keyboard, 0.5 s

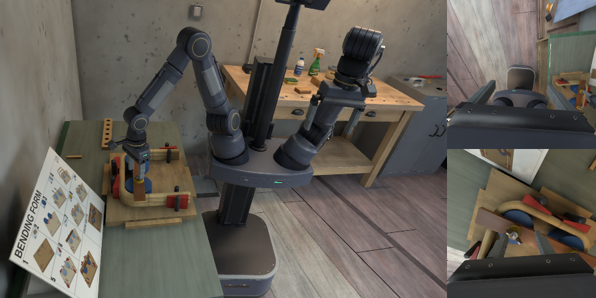R -213 724 892, 0 100 0, -71 0 70, 57. L 346 342 713, 0 100 0, -100 0 -9, 110. Base. Camera 1601, 9 54 84, 99 -16 0

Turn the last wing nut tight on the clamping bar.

R> d12 f7 s10 x34 L> d1
